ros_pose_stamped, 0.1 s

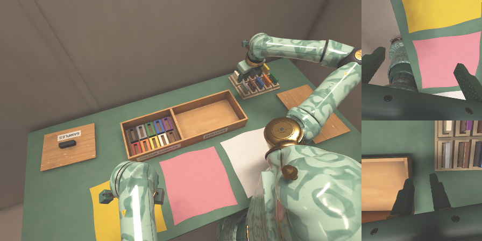R 162 -620 169, 10 -17 -98, -81 -58 2, 26. L 474 -32 257, 0 0 -100, 0 -100 0, 110. Base. Camera 356 78 870, 8 -54 -84, -99 -9 -4
right_pose: {position: {x: 0.1623, y: -0.6204, z: 0.1686}, orientation: {x: 0.886, y: -0.452, z: 0.087, w: 0.054}}
right_gripper: {position: 0.0257}
left_pose: {position: {x: 0.4743, y: -0.0315, z: 0.2566}, orientation: {x: 1.000, y: 0.000, z: -0.001, w: 0.000}}
left_gripper: {position: 0.1100}
base: {forward: 0.0000, left: 0.0000, turn_left: 0.000}

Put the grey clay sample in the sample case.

right_pose: {position: {x: 0.1408, y: -0.6495, z: 0.1550}, orientation: {x: 0.853, y: -0.509, z: 0.099, w: 0.065}}
left_pose: {position: {x: 0.4745, y: -0.0314, z: 0.2562}, orientation: {x: 1.000, y: 0.000, z: -0.001, w: 0.000}}
base: {forward: -0.0001, left: -0.0002, turn_left: 0.000}
